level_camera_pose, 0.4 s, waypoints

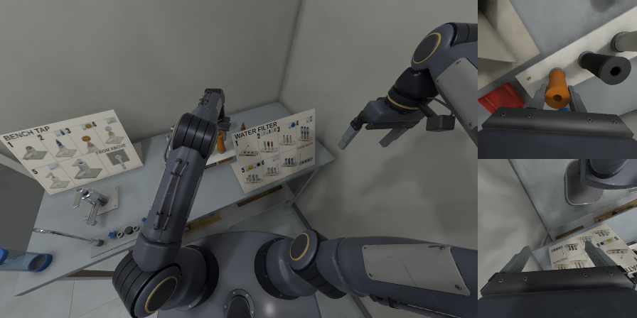R 345 327 296, 0 100 0, -100 0 -7, 110. L -97 583 564, 0 100 0, -99 0 17, 40. Base. Camera 720, 0 80 59, 100 0 0
R586582324500600500400500493110 L476646391500600500401500517040 B500500500

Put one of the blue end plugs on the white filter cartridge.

L476646391500600500401500517057
